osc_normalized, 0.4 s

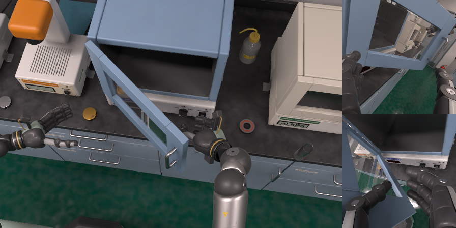R 484 -439 372, 58 51 -64, 36 -86 -37, 26, tips 0 -22 145, 23 21 146, 0 21 147, -23 21 146. L 462 -39 280, 45 -89 -7, -84 -45 32, 126, tips 0 76 145, 23 -74 147, 0 -74 147, -23 -74 147. Camera 93 -435 1378, 39 6 -92, 15 -99 0

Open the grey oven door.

[-0.404, 0.370, 0.063, -0.229, 0.153, 0.068, 0.59, 0.000, 0.000, 0.000, 0.000, 0.000, 0.000, 0.000, 0.000, 0.000, 0.000, 0.000, 0.000, 0.000, 0.003, 0.000, 0.000, 0.000, 0.000, -1.00, 0.000, 0.000, 0.000, 0.000, 0.000, 0.000, 0.000, 0.000, 0.000, 0.000, 0.000, 0.000]
